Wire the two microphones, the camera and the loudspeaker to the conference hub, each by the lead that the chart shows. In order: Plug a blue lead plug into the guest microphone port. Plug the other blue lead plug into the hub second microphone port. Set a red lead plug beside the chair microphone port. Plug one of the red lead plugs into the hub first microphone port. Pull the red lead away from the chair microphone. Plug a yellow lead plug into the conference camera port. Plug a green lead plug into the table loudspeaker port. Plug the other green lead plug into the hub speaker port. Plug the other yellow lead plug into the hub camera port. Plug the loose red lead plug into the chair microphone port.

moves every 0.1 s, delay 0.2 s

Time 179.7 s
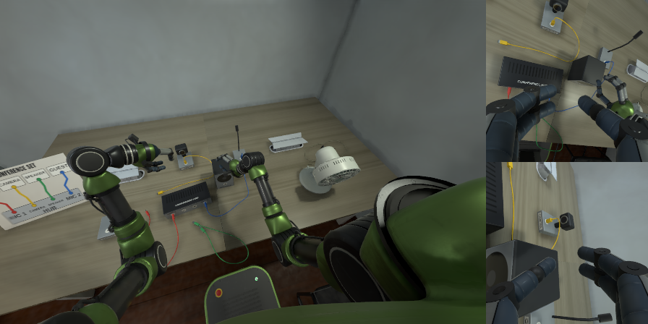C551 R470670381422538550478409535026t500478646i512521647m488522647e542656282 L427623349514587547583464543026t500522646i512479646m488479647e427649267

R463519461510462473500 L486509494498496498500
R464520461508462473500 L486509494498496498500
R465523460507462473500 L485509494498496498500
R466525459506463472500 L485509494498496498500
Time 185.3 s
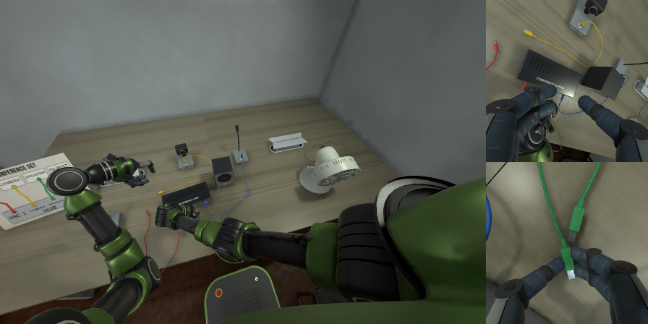C551 R439724325518598490458498409006t500489645i512512647m488514646e496636283 L408635343515589543569459560026t500522646i512479646m488479647e425652258

R501484499t500507497i500492497m500494498
R501476499
R501468499
R502464499
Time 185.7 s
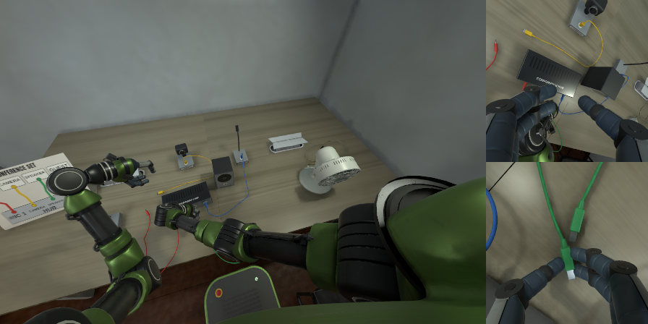C551 R439720325518598490458498409007t500489645i512512647m488514646e498638282 L408635343515589543569459560026t500522646i512479646m488479647e425652257

R502465499t500508497
R502473499t500509497i500491497m500493498
R501482499t500510496i500490496m500492497
Rt500509497i500491497m500493498
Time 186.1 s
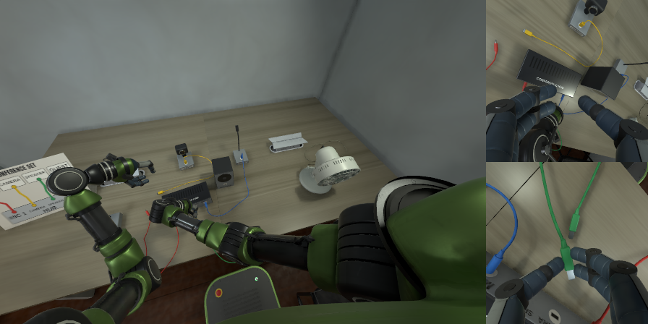C551 R439709325518598490458499409007t500489645i512512647m488514646e501641280 L408635343515589543569459560026t500522646i512479646m488479647e425652258

Rt500507497i500492497m500494498
hold
hold
R502499500499503503500 L503500498
